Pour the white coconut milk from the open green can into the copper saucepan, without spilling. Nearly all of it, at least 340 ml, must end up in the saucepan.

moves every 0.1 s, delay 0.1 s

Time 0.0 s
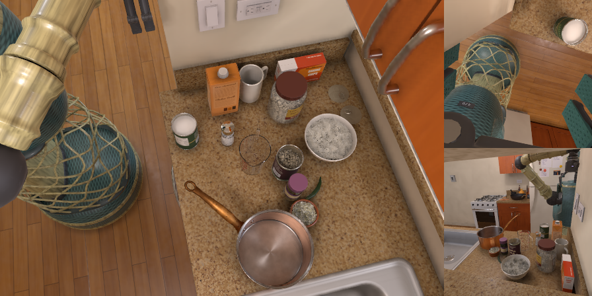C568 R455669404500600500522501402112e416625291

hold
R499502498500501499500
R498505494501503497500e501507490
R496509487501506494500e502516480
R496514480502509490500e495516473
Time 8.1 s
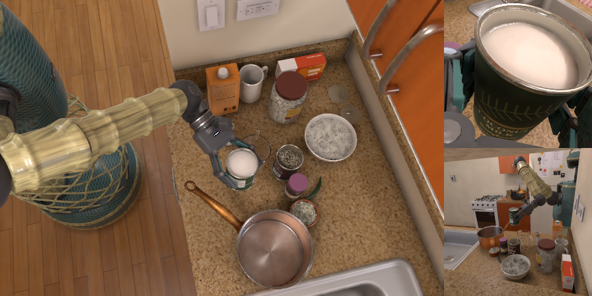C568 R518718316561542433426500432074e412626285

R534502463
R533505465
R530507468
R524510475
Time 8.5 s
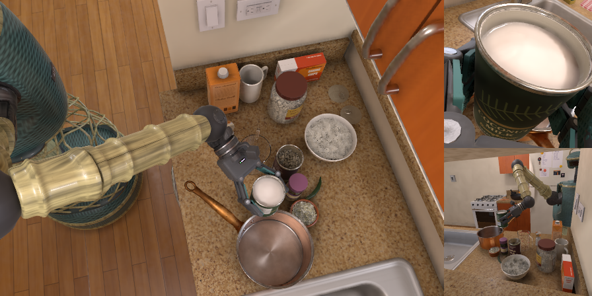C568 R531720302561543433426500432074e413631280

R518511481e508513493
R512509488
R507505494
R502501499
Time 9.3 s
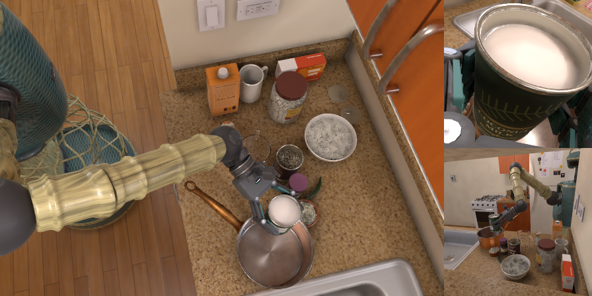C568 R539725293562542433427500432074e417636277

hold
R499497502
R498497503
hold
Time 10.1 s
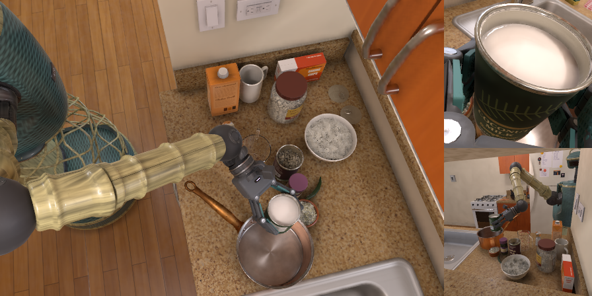C568 R539725294562542433427500432074e417636277

hold
hold
hold
hold
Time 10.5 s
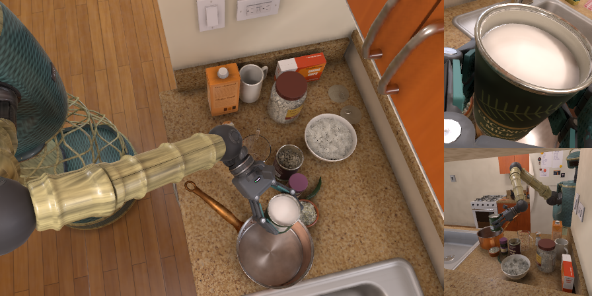C568 R539725294562542433427500432074e417636277

R500498501502501500500
R500498501504502499500
R500498501508503499500
R500499500511504499500
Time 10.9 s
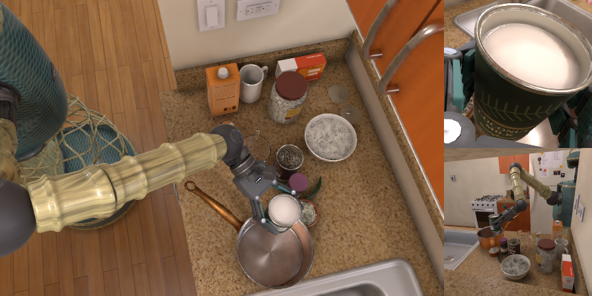C568 R539725294560545434425503434074e417637277

R501499500513506498500
R502499501514507498500
R504498501514507498500
R504498500513507497500
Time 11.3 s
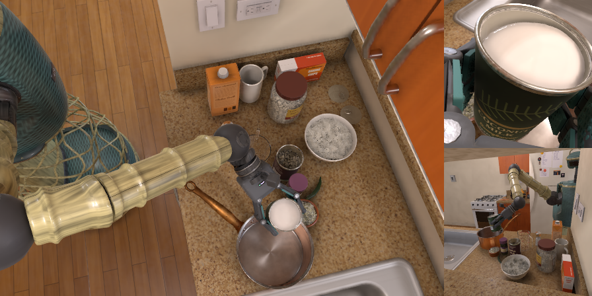C568 R540725294556556439420518443074e416640272

R505498499513508496500
R506499499512509495500
R508498500510510493500
R509498499509510492500
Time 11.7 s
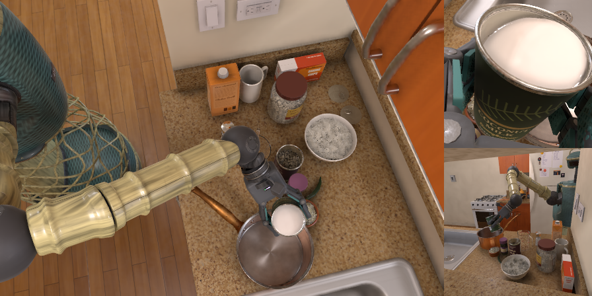C568 R543725293552564443415533459074e416644269

R509498499509509492500e506510496
R508498498508509492500
R507499498507509491500
R507498498507509491500
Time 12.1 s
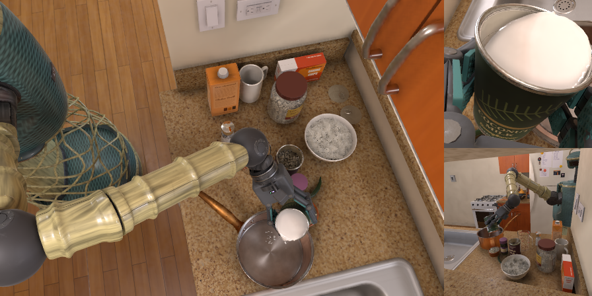C568 R547725292552564444416549478074e419648268

R506497499506508492500
R505497498506508492500
R506498498505508491500
R506498498505508491500
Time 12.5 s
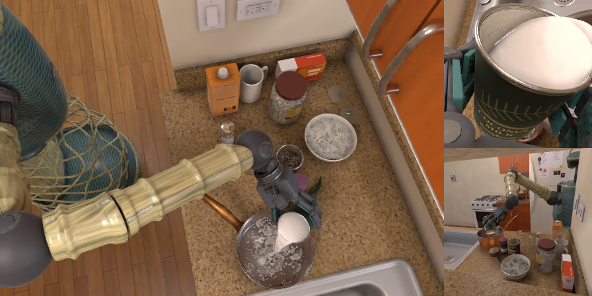C568 R550725290553563443421561494074e421650267

R506498498504507491500
R505498497504507491500
R505498497504507490500
R505498497504507490500
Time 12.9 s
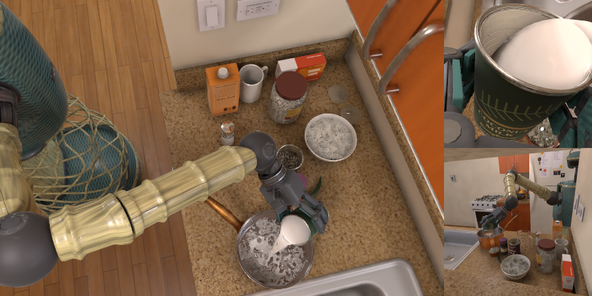C568 R553725289555559441430571506074e422651267

R505498498504507490500
R505498498504506490500
R503498497504506490500
R502498496503506489500
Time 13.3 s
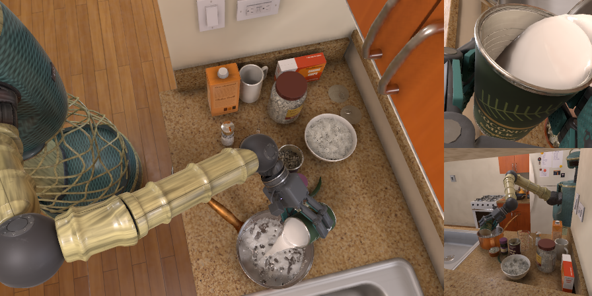C568 R555725288557555439441579516073e423653267

R502498496503506489500
R502498497504506490500
R501498497505506490500
R500498497505506489500
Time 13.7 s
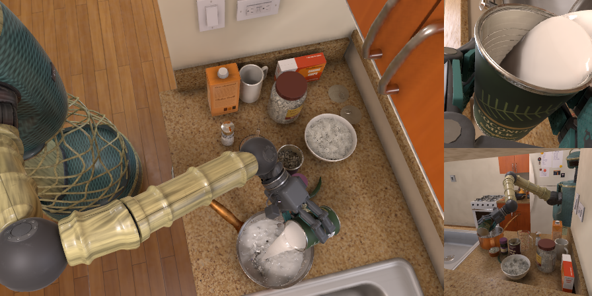C568 R557725285559549436458587527073e424656265

R500498497505506489500
R500499497505506490500
R498499496506506490500
R496499495507506489500
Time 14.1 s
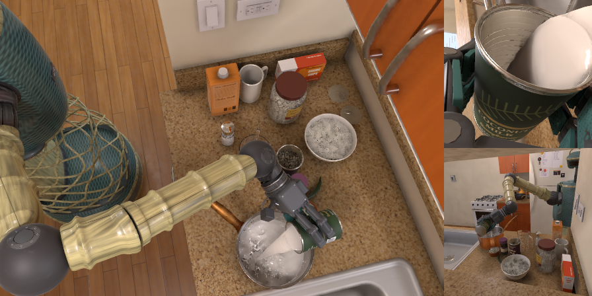C568 R557725283561545434475589537073e424659263

R495498494508507488500
R494499494509508488500
R494499494510508488500
R494499494511507488500e493516486
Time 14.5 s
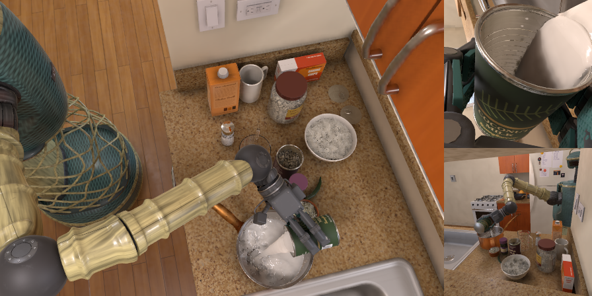C568 R555724281561543433493587549073e422662260

R494499494512507487500
R494499494512508487500
R494499494511508488500
R494499495511508488500
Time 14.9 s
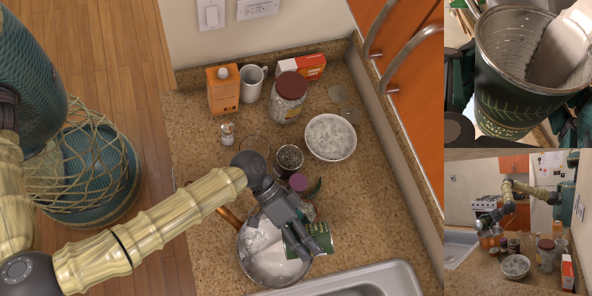C568 R552725278562543434515576563073e419669254

R494499495510507489500
R495499495509506491500
R496499497506505493500
R497499500504503495500
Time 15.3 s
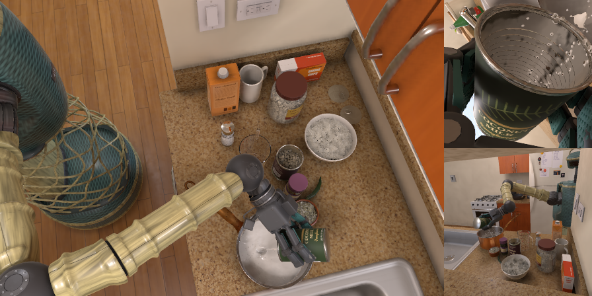C568 R550724275562543434534562571073e416674249

R499499501
hold
hold
hold
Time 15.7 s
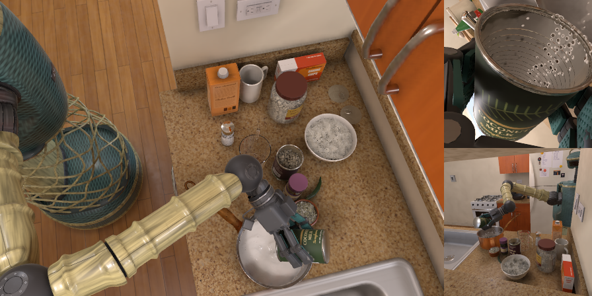C568 R550724275562542434536560572073e416675249

R499499501
hold
hold
hold
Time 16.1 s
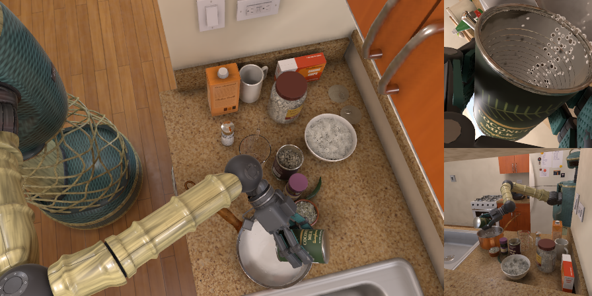C568 R550724275562542434536560572073e416675249

R500499501495497505500
R499499501489493512500
R499499501482488519500
R499499501476484525500
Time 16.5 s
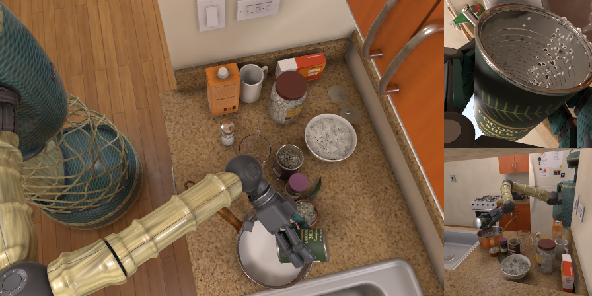C568 R550725275562543434517575564073e416671251

R500499501472481529500
R500499501470480532500
R499498501470480532500
R499499501472481530500
